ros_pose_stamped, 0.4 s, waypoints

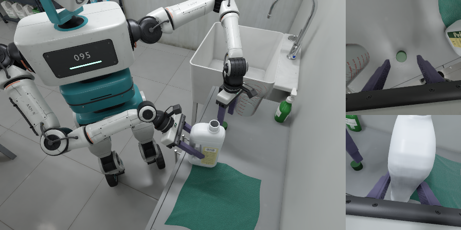R 425 306 111, 43 63 -64, 82 -57 0, 63. L 315 476 90, 5 0 -100, 45 -89 2, 75. Camera 752 91 783, -60 19 -78, 35 94 -4
right_pose: {position: {x: 0.4246, y: 0.3057, z: 0.1113}, orientation: {x: -0.802, y: -0.422, z: -0.374, w: 0.197}}
right_gripper: {position: 0.0630}
left_pose: {position: {x: 0.3148, y: 0.4755, z: 0.0904}, orientation: {x: 0.972, y: 0.232, z: 0.024, w: 0.007}}
left_gripper: {position: 0.0747}

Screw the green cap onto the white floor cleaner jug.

right_pose: {position: {x: 0.4248, y: 0.3058, z: 0.1113}, orientation: {x: -0.801, y: -0.422, z: -0.375, w: 0.198}}
right_gripper: {position: 0.0515}
left_pose: {position: {x: 0.3103, y: 0.4811, z: 0.0803}, orientation: {x: 0.965, y: 0.261, z: 0.002, w: -0.001}}
